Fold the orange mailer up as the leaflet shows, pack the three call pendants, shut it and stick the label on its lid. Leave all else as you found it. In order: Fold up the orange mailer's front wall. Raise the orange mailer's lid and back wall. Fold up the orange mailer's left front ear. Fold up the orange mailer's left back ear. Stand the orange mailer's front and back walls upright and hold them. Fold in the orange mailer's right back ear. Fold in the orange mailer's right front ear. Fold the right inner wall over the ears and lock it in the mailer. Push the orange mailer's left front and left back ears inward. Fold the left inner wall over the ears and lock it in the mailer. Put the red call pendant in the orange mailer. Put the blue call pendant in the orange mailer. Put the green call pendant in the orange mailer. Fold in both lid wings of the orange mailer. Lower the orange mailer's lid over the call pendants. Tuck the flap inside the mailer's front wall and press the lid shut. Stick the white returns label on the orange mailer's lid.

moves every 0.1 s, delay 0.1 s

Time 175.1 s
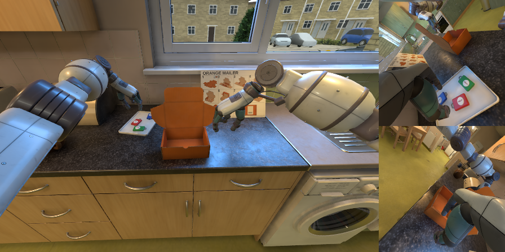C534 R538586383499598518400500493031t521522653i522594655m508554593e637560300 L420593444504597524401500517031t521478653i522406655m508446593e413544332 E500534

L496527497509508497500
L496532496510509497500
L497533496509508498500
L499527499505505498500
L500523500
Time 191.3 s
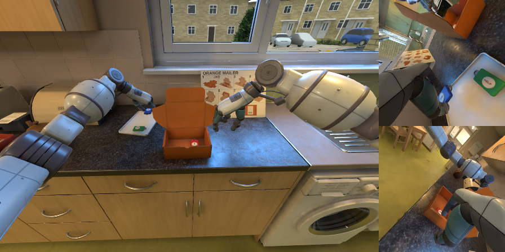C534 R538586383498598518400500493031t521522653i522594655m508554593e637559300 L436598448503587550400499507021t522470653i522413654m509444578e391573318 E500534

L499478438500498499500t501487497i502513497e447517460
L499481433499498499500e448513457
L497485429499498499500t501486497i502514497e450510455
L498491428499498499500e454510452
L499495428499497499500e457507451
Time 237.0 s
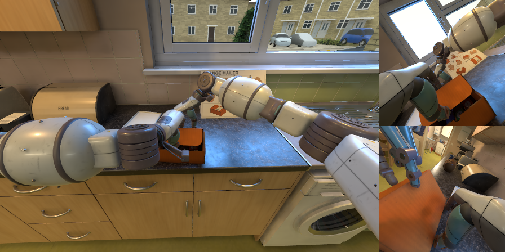C534 R492604403499599486400500507046t521512653i521603655m508554593e592558329 L489585367512584552482554418035t521480653i521402655m508446593e362557300 E500534

L501509511501500500500t500498499
L501509511
L501509511500500500500t501499499
L501508511499500500500t501500500
L501506509
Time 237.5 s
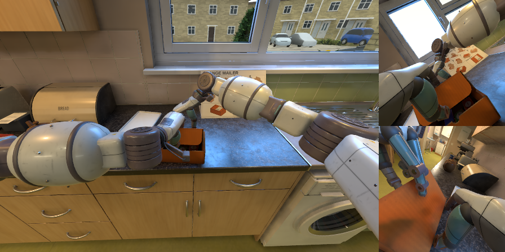C534 R492604403499599486400500507046t521513653i521603655m508554593e592558329 L490589372512584553482554418035t521480652i521401654m508446592e363559301 E500534

Ri501500499 L500506507t501500501m500499502
Lt501500501
Rt505500501i502500500 L499505504499500500500
Lt501499500m500498504
R499500498500500500500 Lm500498505
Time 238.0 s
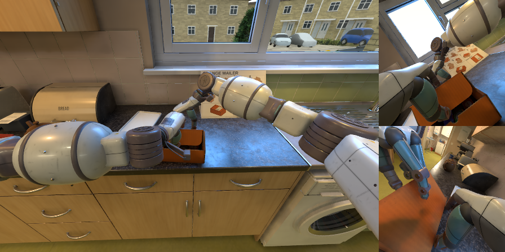C534 R492604403499599486400500507046t520513653i521603654m508554593e592558330 L490589374511584553482554418037t521482653i521401654m508447590e364559302 E500534

Rt505500500i502500500 Lt501499500
Rt506500500 Lm500498506
Ri503499500 L500504504498500500500t501499500m500498506
L500504507493500501500m500498507e503490505
Rt506500500i502499501 L501505509487500503500m500497507e506483509
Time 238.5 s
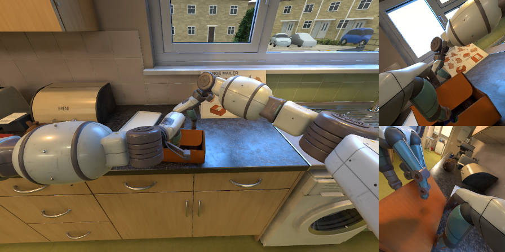C534 R493604403499599486400500508045t520513653i521603654m508554593e592558330 L490589373511585552482553417038t521483653i521401654m509446591e364558302 E500534

L501505511484500504500t501498500e509481511
L502506511483500503500m499497507e510484511
Rt504500500 L502502509483500503500t500496499m499500500e510484511
L501499506484500503500t500495499e512484511
Rt503501500 L501498505486500503500m500501497e511486510
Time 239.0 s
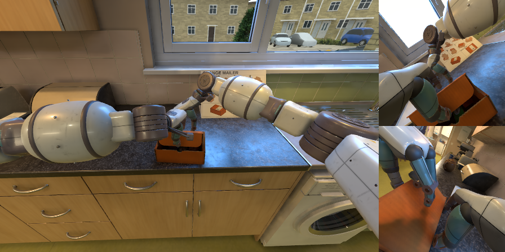C534 R492604403499599486400500507046t524512653i523603655m508554593e592558329 L490591376506596528479528406041t522484653i521401654m508444597e369550307 E500534

Rt502501500 L501500504488500502500e509490508
Ri500501500 L501500503493500501500t500495500m500501498
Rt501501500i499501500 Lm500501498
hold
Rt500501500 Li501501501
